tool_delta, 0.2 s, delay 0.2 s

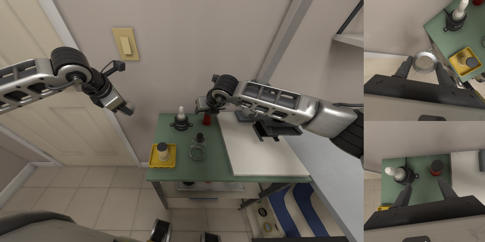R 104 360 417, -9 85 52, 99 0 16, 66. L -217 290 364, 10 88 46, 65 29 -70, 59. Base. Head 11 45. Camera 507, 0 71 70, 100 0 0

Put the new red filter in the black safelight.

R511547546496500507500 L500500500500500500486 B500500500 E500499
